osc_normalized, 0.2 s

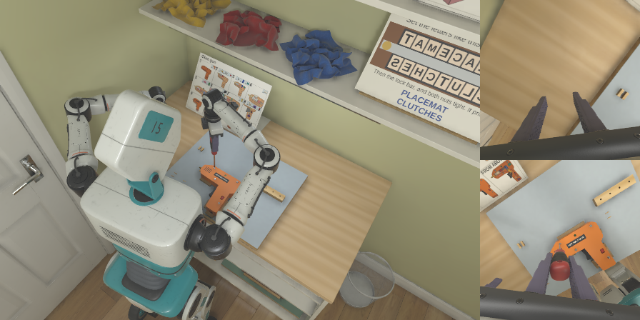R 483 -6 219, 0 0 -100, -76 -65 0, 32. L 515 270 92, 0 0 -100, 53 -85 0, 55. Base. Camera -336 -453 1342, 56 22 -79, 42 -91 4

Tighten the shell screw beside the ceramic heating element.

[0.000, 0.000, 0.000, 0.001, -0.001, 0.659, 0.66, 0.000, 0.000, 0.000, 0.000, 0.000, 0.000, 0.15, 0.000, 0.000, 0.000]
